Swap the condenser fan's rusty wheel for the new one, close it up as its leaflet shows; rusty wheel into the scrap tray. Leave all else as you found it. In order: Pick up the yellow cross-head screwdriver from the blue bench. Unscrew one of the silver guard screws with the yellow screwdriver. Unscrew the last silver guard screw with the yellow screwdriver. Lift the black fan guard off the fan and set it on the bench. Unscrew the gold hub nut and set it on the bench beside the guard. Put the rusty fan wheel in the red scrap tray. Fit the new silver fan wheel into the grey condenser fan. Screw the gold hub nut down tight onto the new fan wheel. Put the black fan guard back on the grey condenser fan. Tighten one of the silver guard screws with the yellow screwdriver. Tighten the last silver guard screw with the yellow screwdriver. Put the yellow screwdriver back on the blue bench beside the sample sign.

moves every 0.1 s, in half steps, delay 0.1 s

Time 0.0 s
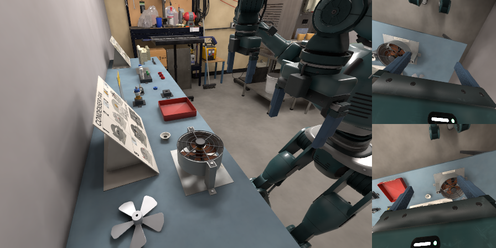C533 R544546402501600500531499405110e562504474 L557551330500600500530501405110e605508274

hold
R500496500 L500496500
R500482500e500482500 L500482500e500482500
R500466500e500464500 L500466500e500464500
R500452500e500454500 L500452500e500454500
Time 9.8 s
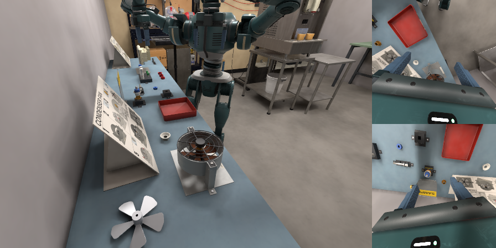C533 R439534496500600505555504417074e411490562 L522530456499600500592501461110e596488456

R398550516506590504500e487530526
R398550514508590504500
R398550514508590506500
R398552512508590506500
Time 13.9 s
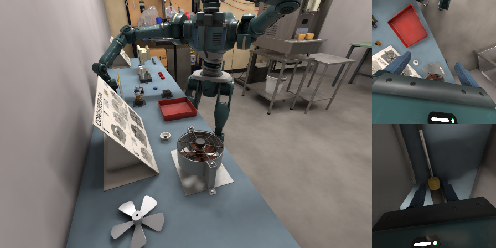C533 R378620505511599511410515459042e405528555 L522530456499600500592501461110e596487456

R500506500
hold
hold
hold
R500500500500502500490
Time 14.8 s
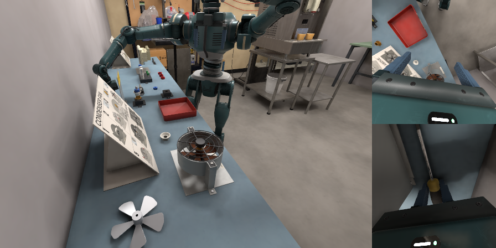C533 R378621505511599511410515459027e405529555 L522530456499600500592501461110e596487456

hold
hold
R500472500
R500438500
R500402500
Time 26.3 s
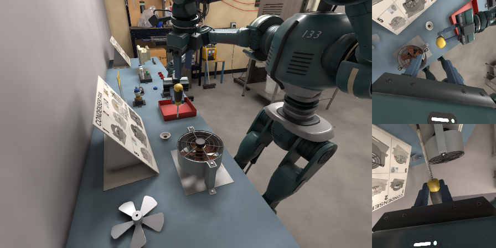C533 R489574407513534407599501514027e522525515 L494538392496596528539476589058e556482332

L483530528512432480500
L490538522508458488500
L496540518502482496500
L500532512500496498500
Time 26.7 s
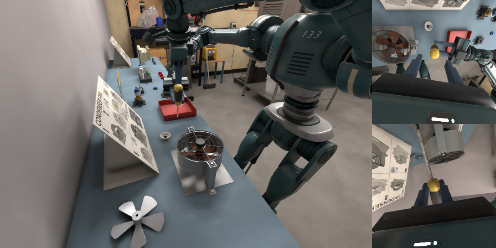C533 R489574407513534407599501514027e522525515 L490545399495594534489466593058e553484337

L500516506
L500508502
hold
hold
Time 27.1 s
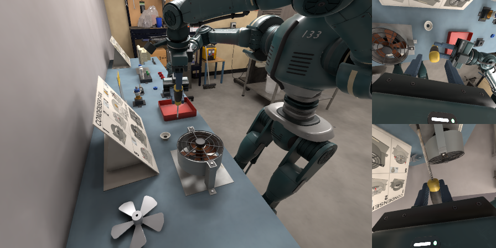C533 R489574407513534407599501514027e522525515 L490549400496594534486466593058e551486338

hold
L502518510
L504542520500500502500
L505566528
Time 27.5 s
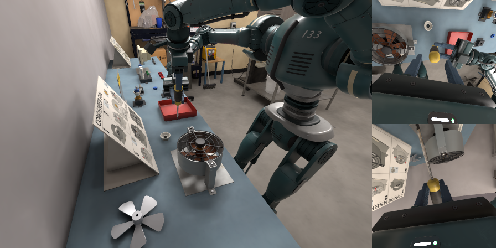C533 R489574407513534407599501514027e522525515 L490551401495594534487466593058e551486338

L501576530
L499568526
L498550518
L498530510
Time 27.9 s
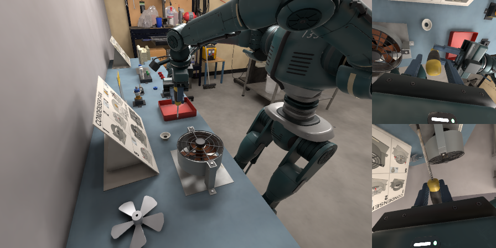C533 R489574407513534407599500514027e522525515 L490565407495594534487466593058e547492342

L498518506
hold
hold
hold
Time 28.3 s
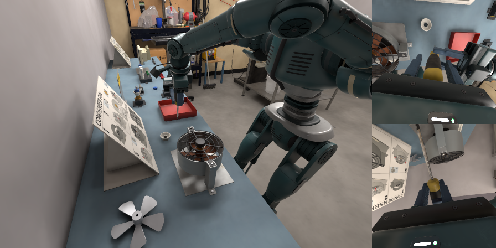C533 R489574407513534407599501514027e522525515 L490569409495594534487466593058e546495343

L500500500500500500460
L500500500500500500460
L500500500500500500460
L502500500500500500460
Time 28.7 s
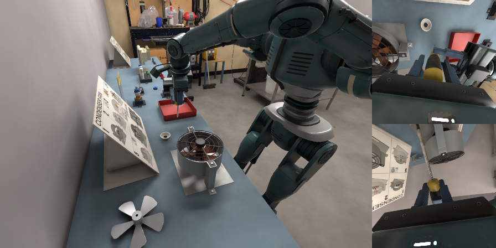C533 R489574407513534407599501514027e522525515 L490569409495594534487466593042e546495343

L500500500500500500462
hold
hold
hold
R500500498500500500540
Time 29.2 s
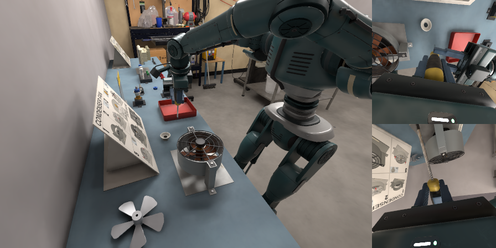C533 R489574407513534407599501514027e522526515 L490569408495594534487466593031e546495343

R500500498500498500540
R500500500500498500540
R500500500502500500540
R502500500500500500535
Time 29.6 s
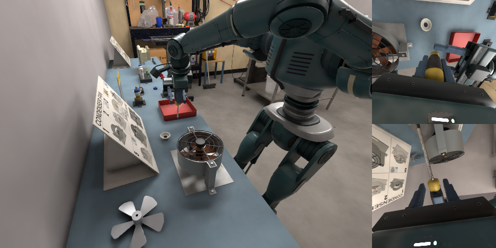C533 R489573407513534407599501514049e522526515 L490570409495594534487466593031e546495343

R502500500500500500500
hold
hold
hold
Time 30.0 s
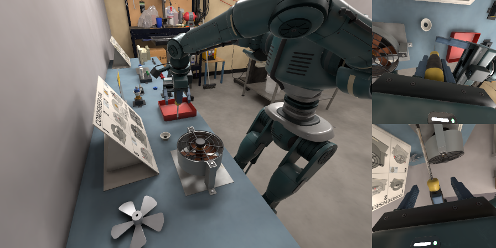C533 R489573407513534407599501514084e522526515 L490570409495594534487466593031e546495343

hold
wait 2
R497492524 L504492496496526508500
R493482550 L506486490492554518500
R491480562504498508500 L510478486489580526500e504494486
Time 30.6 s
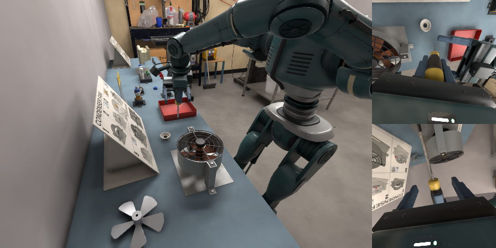C533 R488572410513534407599500514084e523525516 L490569408495594533500467594031e546495343

R493486558512492520474 L510474482487598528500e506496484
R495496558527478543500 L510472480487610530500e504498484
R497506564539466563500 L512474480487612528500
R498512570546454573500 L512474482487614526500
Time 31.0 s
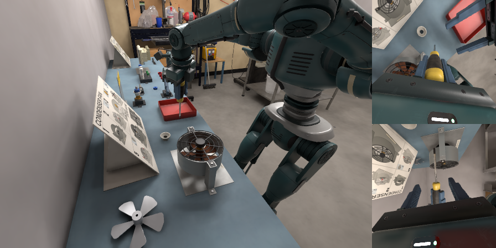C533 R487570423513549414595520525065e529521522 L492563404496596527567483572031e547494340

R498518572550446571500 L512474484485614524500
R498522576551438567500 L512474484487616524500
R498522576553432561500 L512474484486616522500
R500522578555426553500e498476494 L514476482486616518500e504498492
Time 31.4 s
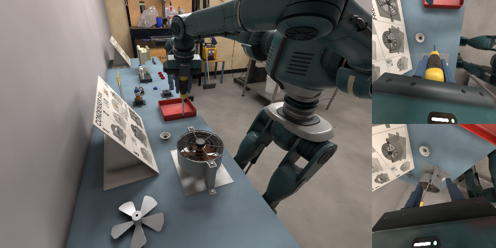C533 R487574438509580441558544569058e532517524 L495558400497598519600503499031e547495337

R500520576555422545500e492476490 L514478484486614516500e504496494
R500520576555418535500e490480488 L514478484488616514500e502500492
R502518570553422525500e488484486 L516480484488616510500e502504490
R501516558544434515500e488486486 L516482482488616508500e502504492
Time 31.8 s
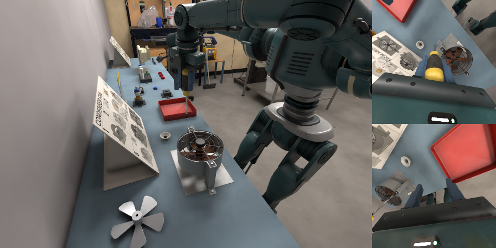C533 R486578454504598479498521598058e531512523 L497553397498599512566510425031e548495335

R501510540534452509500e490496490 L518486482488616508500e502504490
R500506522518474504500 L518492482488612506500e502506488
L516502484490602504500e500508490
L510512490492574502500
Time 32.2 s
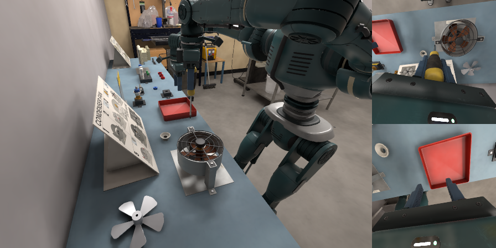C533 R486580462500600500469501595058e529511521 L501551393499600504490504401031e548496332

R502500500 L504520498496546500500
L502518500498522500500
L500514500
L500508500
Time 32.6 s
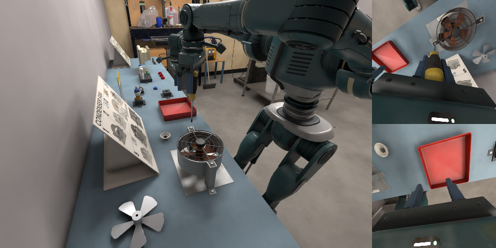C533 R486580462501600500469501595058e529511522 L502554392499600502461502408031e548498332

hold
L500502502
hold
L500500500
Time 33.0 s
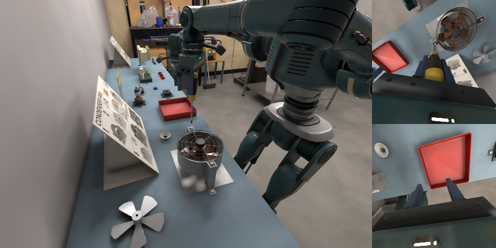C533 R486580462501600499469501595058e529511522 L502555392499600502461502408031e548499332

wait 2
L500512500
L498524498498500498500
L498526498
L498516500
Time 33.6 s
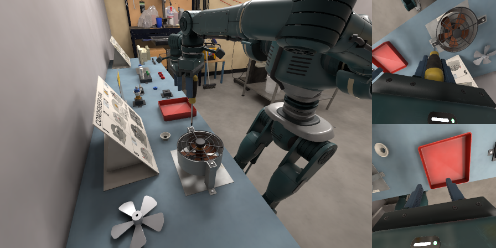C533 R486580462501600499469501595058e529511522 L502559392500600501462501408031e547500332

L500512500
R500500500 L502510500
hold
hold
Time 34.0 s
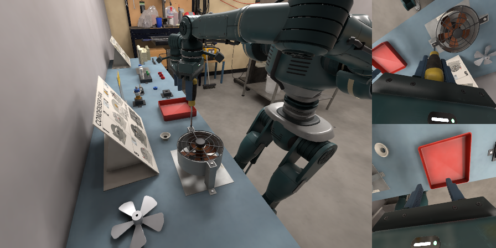C533 R486580462501600499469501595058e529511522 L502561392499600501462501408030e547501332

R500500500502500500500
hold
hold
L500506500500456500500
L500506498500410500500
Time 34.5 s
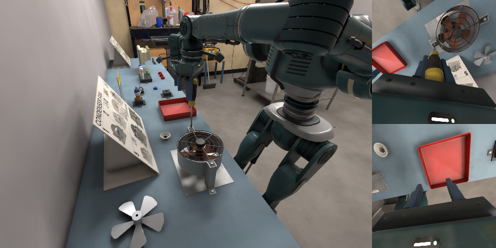C533 R486580462501600500469500595058e529511521 L502561392499600501462501408030e547501332

L500506498500388500500e504482506
L500506498500388500500
L500504498500390500500
L500504498500388500500
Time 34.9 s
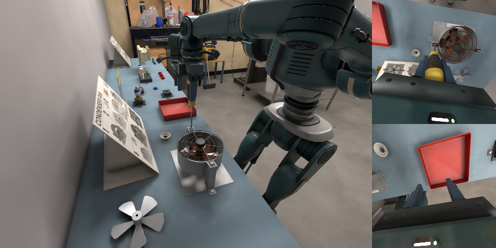C533 R487580462501600500469500595058e529511521 L501561392499600500530501405030e547498333

L500504498500386500500e504476512
L500506500500388500500
L500506500500388500500
L500506500500388502500
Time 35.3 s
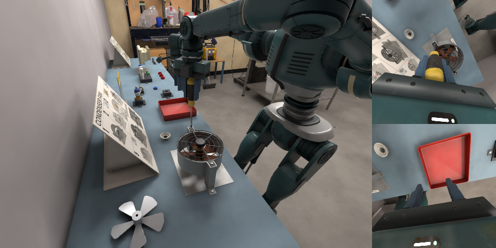C533 R486580462500600500469500595058e529511521 L501561391499600499590500456030e548494335

L500506500500390502500e508476514
L500506500500388502500
L500506500500388502500
L500506500500388502500
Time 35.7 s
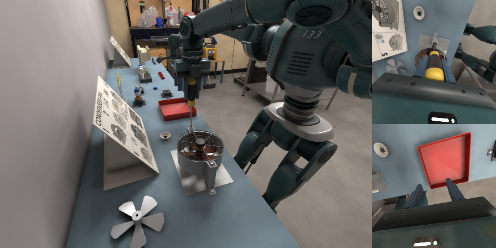C533 R487580462501600500469500595058e529511521 L502561391500600499594500535030e550489338

L498506500500388502500e508476520
L498506500498394502500
L498506500498432502500
hold
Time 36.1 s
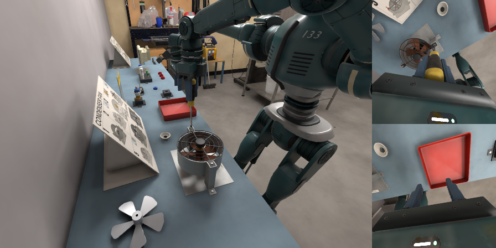C533 R487580462501600500469500595058e529511521 L502561392502600499541500591030e551485341

L498506498500496502500
hold
L498504498
L500496500
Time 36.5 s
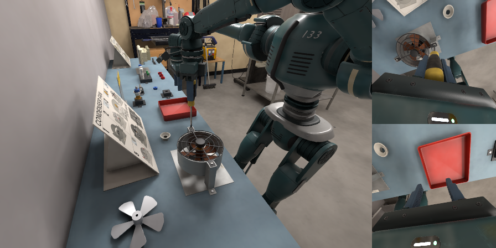C533 R487580462500600500469500595058e529511521 L502561392501600499530500595030e552484342

L502488500498508502500
L502486500498546500500
R500500500 L500492500500586500500
L498500500500606498500
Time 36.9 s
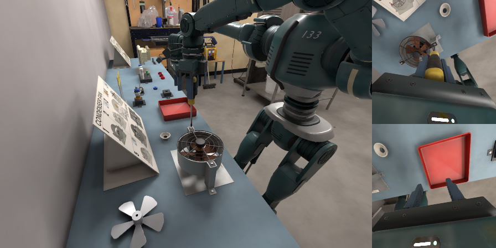C533 R486580462501600500469500595058e529511521 L503559392501600498550501587030e552484341

L498500500500610498500e492522484
L498500500500612498500
L500500500502612498500
L498500500502612498500
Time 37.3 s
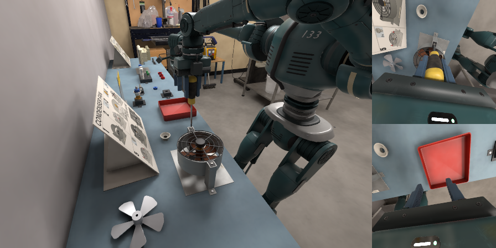C533 R486580462501600500469500595058e529511521 L502559392500600498597501525030e550489337

L498500500500612500500e494520488
L498500502500612500500
L500500502500610500500
L500500500500612498500e496518492
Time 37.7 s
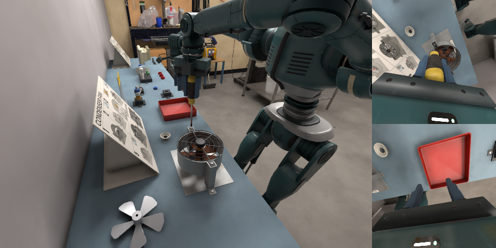C533 R486580462501600500469500595058e529511521 L502559392499600499585501447030e549493335

L500500500500612498500
L500498502500610498500
L498498502500612500500
L498500500500612500500
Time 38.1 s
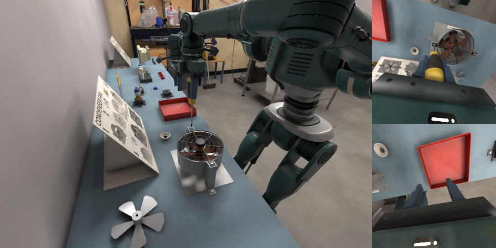C533 R486580462501600500469500595058e529511521 L502559392499600500521500402030e548498333

L500502500500604498500e496514496
L502510502500568498500
L500516502500518500500
L500514500500456502500
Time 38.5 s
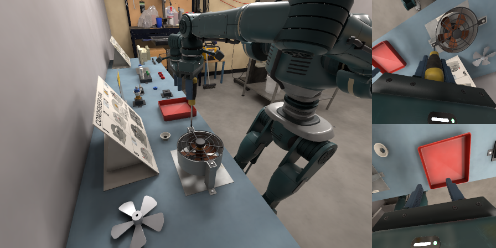C533 R486580462501600500469500595058e529511521 L502560392500600501462501407030e547501332

L500506498500408500500
L500506498500382500500
L502506498500378500500e506478506
L502506500498378500500
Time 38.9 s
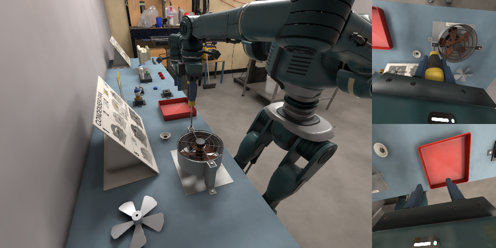C533 R486580462501600500469500595058e529511521 L501561392499600501525501403030e547500332

L502506500498376500500
L502506498500378500500
L502506498500378502500e508476508
L502506498500378500500
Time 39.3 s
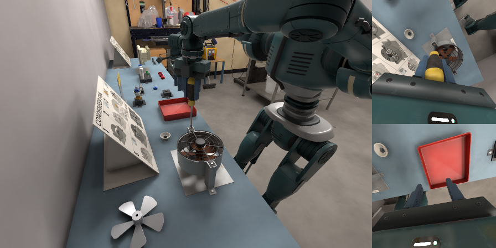C533 R486580462501600500469500595058e529511521 L502561392499600499590501457030e548495334

L502506500500376500500
L502506500500378500500e508472518
L504506500498378500500
L502506500498376500500
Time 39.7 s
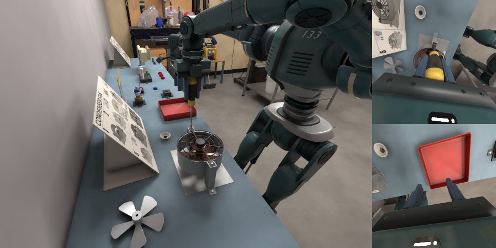C533 R486580462501600500469500595058e529511521 L502561392500600499591500541030e550490337

L502506500498378500500
L502506500500376500500
L502506500498376502500e511472524
L502506500498378500500
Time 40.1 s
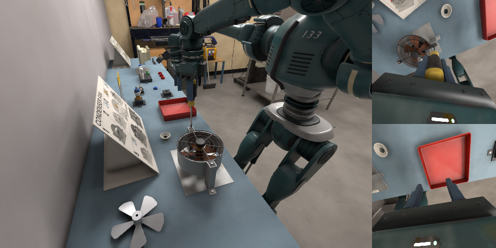C533 R486580462501600500469500595058e529511521 L502561392501600500527500596030e551485340

L502506500498376500500
L502506500498376500500e515472534
L502506500498378500500e511478528
L502506500498378500500e506488516
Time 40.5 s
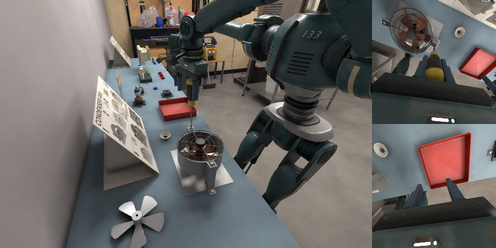C533 R486580462501600500469500595058e529511521 L503561392501600500443500582030e554479346

L500506498498386500500e502498506
L500506498500424498500
L502506498500468498500
L502506498
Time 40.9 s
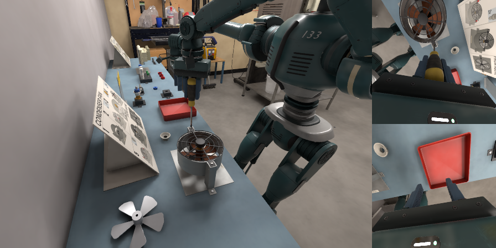C533 R486580462501600500469500595058e529511521 L502561392501600501405500531030e555478347

hold
L502504498
L500496500
L500488500498508498500
L500486502498548500500
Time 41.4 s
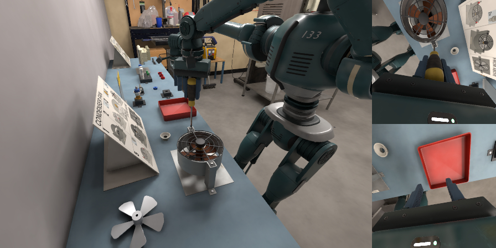C533 R486580462501600500469500595058e529511521 L502560392501600501405501531030e555478348

L500494502500592500500
L500500500500614498500
L500500498500620498500
L500498498500620500500
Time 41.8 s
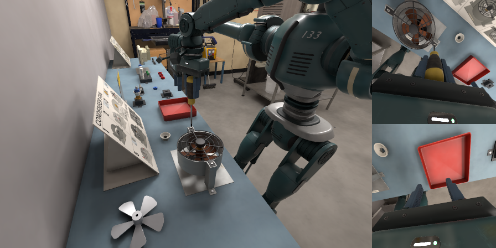C533 R486580461501600500469500595058e529511521 L502559392502600499443501582030e553481344

L502500500502622500500
L500500500502620498500
L500500500500622498500e492522484
L498500498500622500500
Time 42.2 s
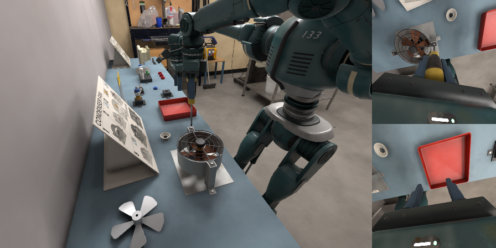C533 R486580462501600500469500595058e529511521 L502559392501600499526500597030e551487339

L500500498500622500500
L500500500500620500500
L500500500500620498500
L500500500500620498500e494520490
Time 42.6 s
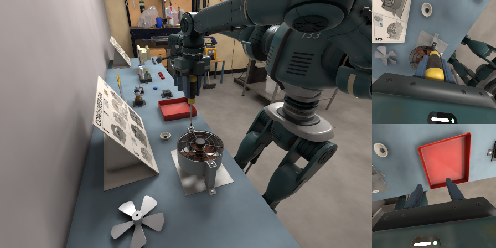C533 R486580462501600500469500595058e529511521 L502559392499600499591501542030e549492336

L498500500500620498500
L498500500500620500500
L498500500500622498500
L500500500500622498500
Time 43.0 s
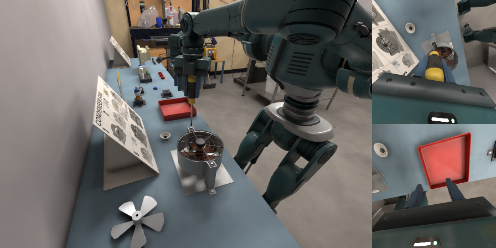C533 R486580462501600500469500595058e529511521 L502559392499600499591501458030e548497333

L500500500500622498500e496518494
L500500500500620498500
L498498502502620498500
L498500502502620500500
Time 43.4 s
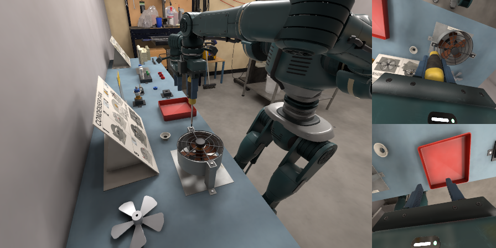C533 R486580462501600500469500595058e529511521 L502559392500600500525500403030e547501332

L498502500500614500500
L500508500500572500500
L502514502500520500500e498502502
L500512500500456500500e502490502
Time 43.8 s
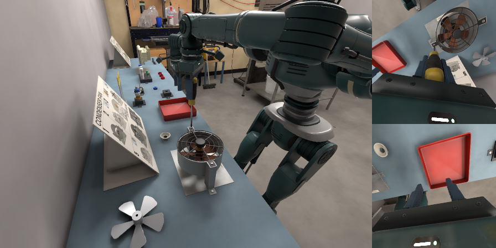C533 R486580462501600500469500595058e529511521 L502560392500600501463501407030e546505331

L502508500500408500500
L502506500500384500500
L502506500500380500500
L502506500500378500500
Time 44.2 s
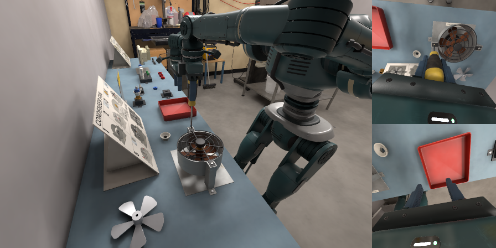C533 R486580462501600500469500595058e529511521 L502561392499600500526501403030e547502332

L502506500500378500500
L502506500500378500500e504478508
L502506500500378500500
L502506502500378500500
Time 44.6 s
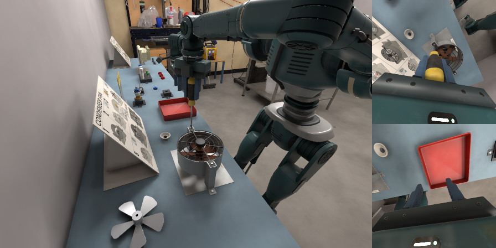C533 R486580462501600500469500595058e529511521 L502561392499600499590501457030e547499333

L504506502500378500500
L502506502500378500500
L502506502502378500500e508476512
L502506502502378500500
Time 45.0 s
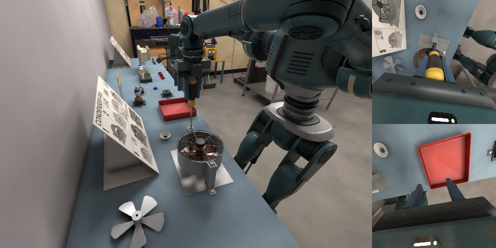C533 R486580462501600500469500595058e529511521 L502561392500600498591501542030e548495335

L502506502500378502500
L502506502500378500500
L502506500500378500500
L502506502500378500500
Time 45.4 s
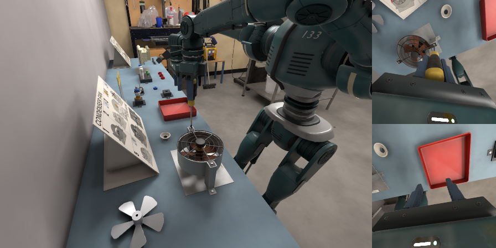C533 R486580462501600500469500595058e529511521 L502561392500600499526501596030e550489338

L502506502500378500500e509472524
L500506502500378500500
L500506500500378500500
L500506500500378500500
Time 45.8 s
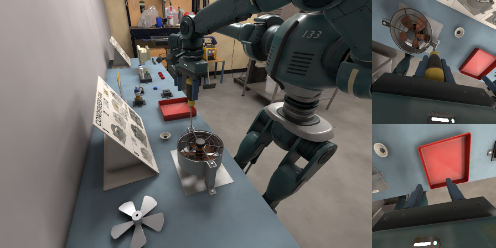C533 R486580462501600500469500595058e529511521 L502561392500600500443501582030e552484342

L500506500500386500500
L500506500500424500500
hold
hold
